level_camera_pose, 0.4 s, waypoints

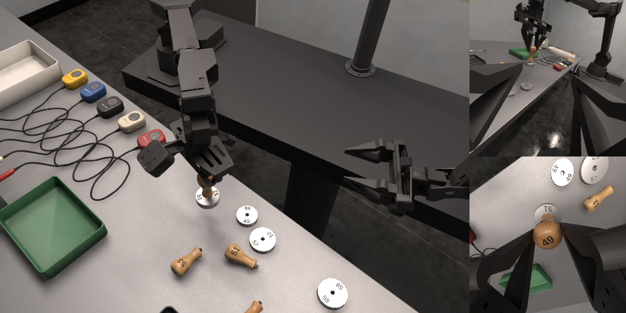R -61 610 461, 1 100 -1, 59 -1 -81, 33. L 218 582 466, -98 0 20, 20 -1 98, 66. Camera 756, 0 76 65, 100 1 0
R485652365501600499559499419033 L554645366402500520520499598066

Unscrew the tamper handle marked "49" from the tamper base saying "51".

R484657362500600499485499401024
